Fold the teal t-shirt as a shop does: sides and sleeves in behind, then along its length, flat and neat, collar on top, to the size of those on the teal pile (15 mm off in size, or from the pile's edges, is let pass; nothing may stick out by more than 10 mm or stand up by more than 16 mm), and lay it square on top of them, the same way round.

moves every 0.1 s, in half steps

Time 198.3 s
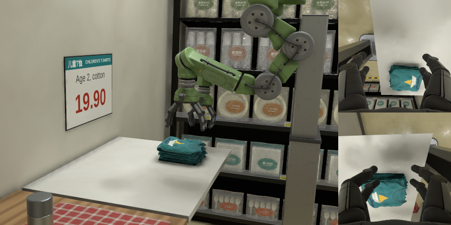C511 R539601713496600491595501468074t519455647i518545647m482545647r482455647e614551697 L515582620501600502405500531125t518570646i518429647m482430647r482570646e587540603

R504474510502500499500t500498500i500503500m500503500r500497500
R504472510t500493500i500508500m500508500r500492500
R504472510503500498500t500498500i500502500m500502500r500497500
R505472511t500493500i500507500m500507500r500493500
R505472511502500499500t500498500i500502500m500502500r500498500
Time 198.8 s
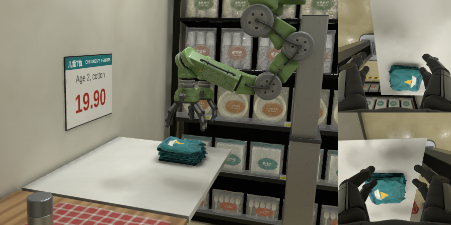C511 R540593716497600493595500468089t519447647i518552647m482552647r482448647e613548697 L515582620501600502405500531125t518570646i518429647m482430647r482570646e587540603

R506472510502500499500t500493500i500507500m500507500r500493500
R506472510t500499500i500501500m500501500r500499500
R506476510503500498500t500494500i500506500m500506500r500494500
R504478510t500499500i500502500m500501500r500498500
R503480508t500493500i500507500m500507500r500493500
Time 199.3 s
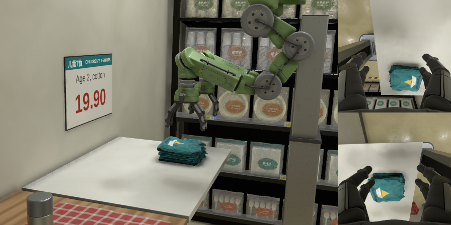C511 R541587718498600495595500468099t519442647i518558647m482558647r482442647e612544697 L515582620501600502405500531125t518570646i518429647m482430647r482570646e587540603

R503484505t500499500i500502500m500502500r500498500
R503488505503500501500t500493499i500507499m500507499r500493499
R502492503t500490499i500510499m500510499r500490499
Rt500489500i500513499m500513499r500487499
R502498499i500510500r500490500
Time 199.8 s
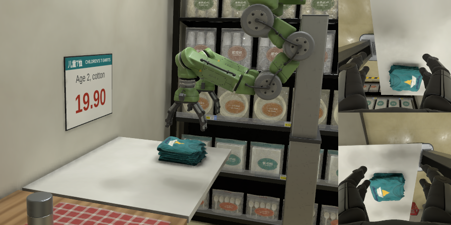C511 R541584719498600496595501468126t519429647i518571646m482571646r482429646e612543697 L515582620501600502405500531125t518570646i518429647m482430647r482570646e587540603

Rt500495500m500505500
hold
hold
hold
hold
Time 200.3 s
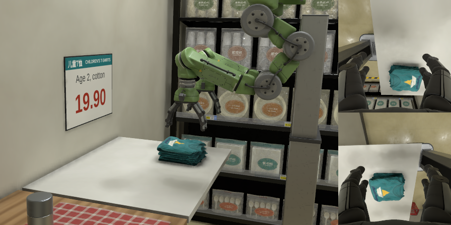C511 R541584719498600496595500468126t519426646i518574647m482574646r482426647e612543697 L515582620501600502405500531125t518570646i518429647m482430647r482570646e587540603

hold
hold
hold
hold
hold
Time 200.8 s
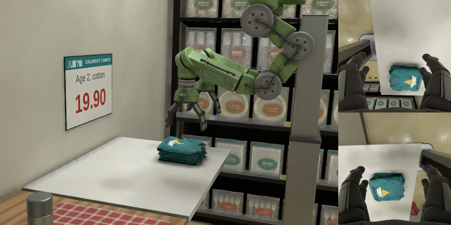C511 R541584719498600496595500468126t519426646i518574647m482574646r482426647e612543697 L515582620501600502405500531125t518570646i518429647m482430647r482570646e587540603

done
